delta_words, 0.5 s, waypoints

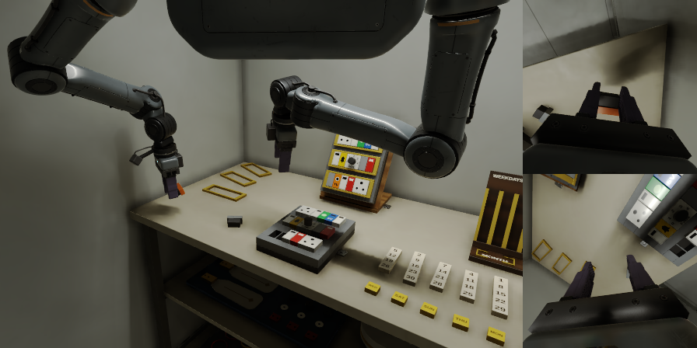R 56 309 927, -3 95 30, 13 30 -95, 60. L -281 424 978, 2 100 9, -48 -7 87, 35. Base. Camera 500, 0 35 94, 100 1 0

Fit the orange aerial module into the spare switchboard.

R left 8 up 7 away 27 tipaway 5 ccw 12 tipleft 1 L right 158 up 33 near 1 tipaway 24 cw 10 tipright 28 close 9 B500500500
